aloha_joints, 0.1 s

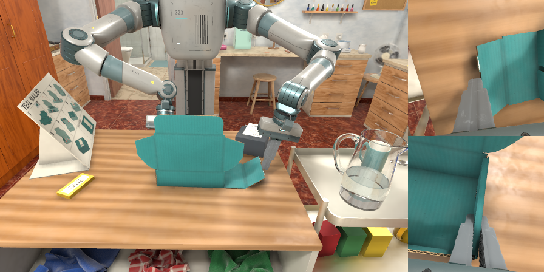R joints 79 23 -117 109 35 -72 107, 617 -85 33, 53 -3 -85, -2 -100 2, 9. L joints 67 44 -82 83 84 -73 36, 655 278 50, -1 -19 -98, -2 -98 19, 0. Torso joints 702. Base. Camera 1380 72 547, -88 -1 -47, -1 100 1
[1.175, 0.761, -1.435, 1.446, 1.460, -1.281, 0.628, 0.00, 1.382, 0.401, -2.037, 1.908, 0.607, -1.264, 1.865, 0.07, 0.702, 0.000, 0.000, 0.000]

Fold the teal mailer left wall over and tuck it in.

[1.190, 0.740, -1.427, 1.477, 1.465, -1.299, 0.673, 0.00, 1.377, 0.389, -2.043, 1.893, 0.612, -1.268, 1.858, 0.06, 0.701, 0.000, 0.000, 0.000]
